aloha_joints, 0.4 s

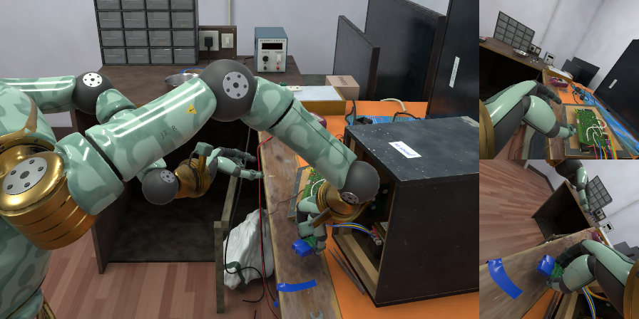R joints 115 8 -35 76 -103 69 42, 451 -268 40, 8 -3 -100, 42 91 1, 21, tips 12 22 104, 18 55 105, 4 55 105. L joints 91 -19 59 83 22 95 23, 477 -111 117, 80 -54 -27, -57 -82 -1, 29, tips 13 -10 105, 13 -68 105, 5 -36 62. Torso joints 587. Camera -71 -603 517, 64 62 -47, 70 -72 0
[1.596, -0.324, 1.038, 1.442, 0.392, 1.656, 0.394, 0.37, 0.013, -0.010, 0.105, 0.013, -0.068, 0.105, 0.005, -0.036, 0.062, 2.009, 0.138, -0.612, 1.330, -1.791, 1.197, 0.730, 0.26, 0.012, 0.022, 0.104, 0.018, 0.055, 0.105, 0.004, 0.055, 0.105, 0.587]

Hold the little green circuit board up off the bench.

[1.595, -0.327, 1.038, 1.436, 0.393, 1.654, 0.391, 0.37, 0.013, -0.010, 0.104, 0.012, -0.068, 0.105, 0.005, -0.036, 0.062, 2.105, -0.024, -0.599, 1.342, -1.771, 1.185, 0.961, 0.07, 0.014, 0.041, 0.098, 0.017, 0.041, 0.100, 0.004, 0.047, 0.102, 0.587]
